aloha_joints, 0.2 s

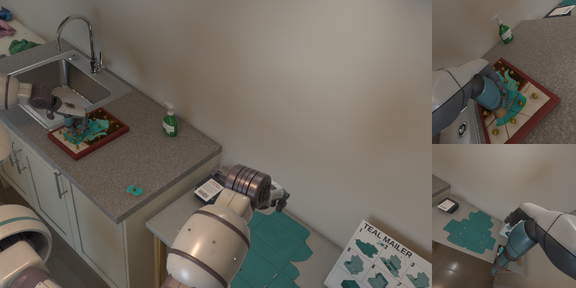R joints 28 105 17 100 101 -73 15, 605 -571 1355, 0 0 -100, 100 0 0, 119, tips 21 -14 152, 30 130 154, 6 130 155. L joints 116 87 -106 119 65 -43 31, 622 438 969, 3 -1 -100, -98 20 -3, 0, tips 21 -44 153, 25 -72 155, 9 -55 86. Torso joints 479. Base. Camera -73 -968 2286, 57 49 -66, 71 -70 10
[2.021, 1.510, -1.844, 2.070, 1.135, -0.758, 0.536, 0.00, 0.021, -0.044, 0.153, 0.025, -0.072, 0.155, 0.009, -0.055, 0.086, 0.494, 1.841, 0.300, 1.752, 1.757, -1.272, 0.266, 1.00, 0.021, -0.014, 0.152, 0.030, 0.130, 0.154, 0.006, 0.130, 0.155, 0.479, 0.000, 0.000, 0.000]

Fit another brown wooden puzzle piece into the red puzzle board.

[2.013, 1.506, -1.846, 2.067, 1.126, -0.749, 0.542, 0.00, 0.021, -0.047, 0.152, 0.025, -0.068, 0.154, 0.009, -0.055, 0.087, 0.494, 1.841, 0.300, 1.752, 1.757, -1.272, 0.266, 1.00, 0.021, -0.014, 0.152, 0.030, 0.130, 0.154, 0.006, 0.130, 0.155, 0.479, 0.000, 0.000, 0.000]
